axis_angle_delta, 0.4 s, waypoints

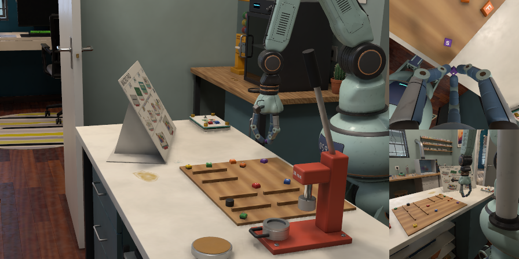R 279 -41 74, 0 1 -100, 18 -98 -1, 15, tips 0 -16 147, 12 7 147, -14 8 146. Base. Camera 1094 1587 590, -32 -91 -26, -95 32 2

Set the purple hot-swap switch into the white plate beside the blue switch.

position: 0.3 -11.4 0.1; rotation: -0.04 0.01 -1.00 25.7; gripper: 0.0; thumb: 0.0 0.3 -0.1; index: -0.4 -0.3 -0.2; middle: 0.5 -0.3 -0.2
